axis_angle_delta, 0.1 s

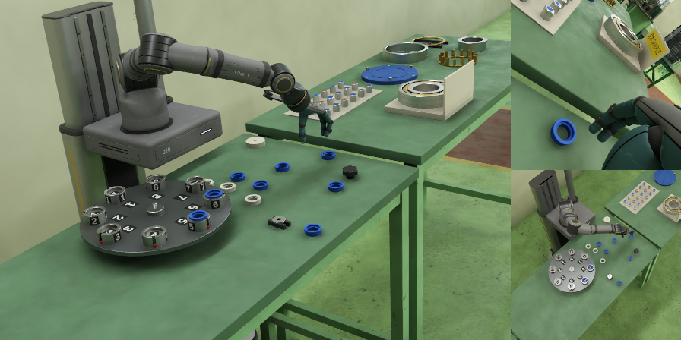R 471 230 88, -1 -1 -100, 32 95 -1, 58, tips 12 4 104, 20 74 105, 6 74 105. Base. Camera 1504 -1183 783, -61 68 -41, 77 63 -9

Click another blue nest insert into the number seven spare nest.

position: 0.1 5.4 -2.9; rotation: 0.08 -0.11 0.99 3.5; gripper: 5.8; thumb: 0.0 0.0 0.0; index: 0.0 0.0 0.0; middle: 0.0 0.0 0.0
base: 0.0 0.0 0.0
